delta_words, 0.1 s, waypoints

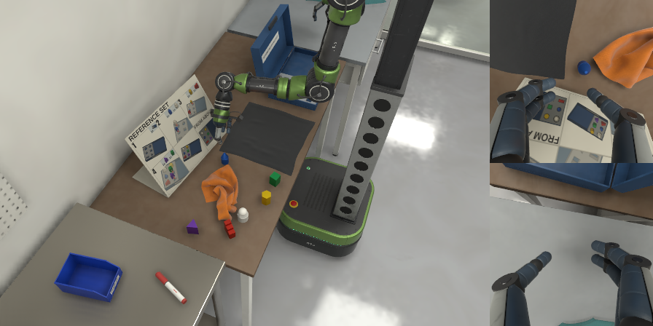R 399 1222 1920, -24 97 -5, -96 -23 16, 60, tips 0 -39 145, 12 38 146, -12 38 146. L -98 1232 1114, 0 100 1, -31 1 -95, 47, tips 0 33 145, 12 -31 147, -12 -31 147. Base. Camera 1363, -1 78 62, 100 1 0

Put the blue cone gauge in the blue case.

R near 1 tipaway 0 open 1t500500500i500500500m500500500 L left 1 down 24 near 21 tipnear 1 cw 18 open 1t500500500i500500500m500500500 B500500500
